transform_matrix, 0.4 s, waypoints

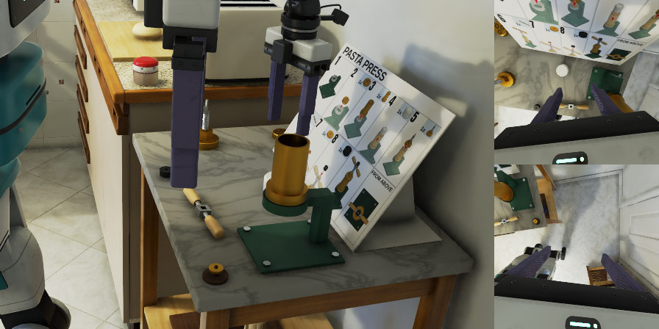R 393 -344 372, 0 0 -100, 0 -100 0, 128. L 560 161 189, 0 0 -100, 58 -82 0, 72. Base. Camera 416 -943 658, 6 89 -45, 100 -3 8
right matrix: 1.000 0.000 0.000 0.393 0.000 -1.000 0.001 -0.344 0.000 -0.001 -1.000 0.372; gripper: 0.128
left matrix: 0.815 0.579 0.000 0.560 0.579 -0.815 -0.004 0.161 -0.002 0.003 -1.000 0.189; gripper: 0.072
base: 0.000 0.000 0.000

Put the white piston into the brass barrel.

right matrix: 1.000 0.000 0.000 0.393 0.000 -1.000 0.000 -0.344 0.000 0.000 -1.000 0.372
left matrix: 0.539 0.842 0.003 0.556 0.842 -0.539 0.004 0.222 0.005 0.001 -1.000 0.078
